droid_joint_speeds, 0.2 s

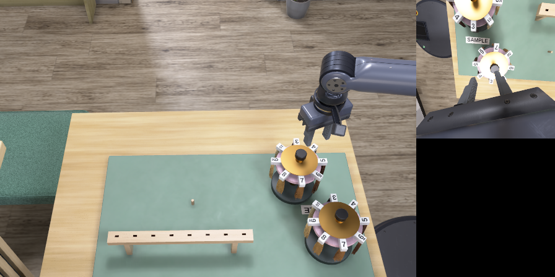R joints 15 32 66 0 83 54, 538 -133 244, 0 -1 -100, 93 36 0, 42. Torso joints 398. Base. Camera 821 539 1144, -1 -60 -80, -100 3 0

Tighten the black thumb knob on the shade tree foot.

[0.01, -0.08, 0.02, 0.00, 0.06, -0.01, 0.62, 0.000, 0.000, 0.000, 0.00]
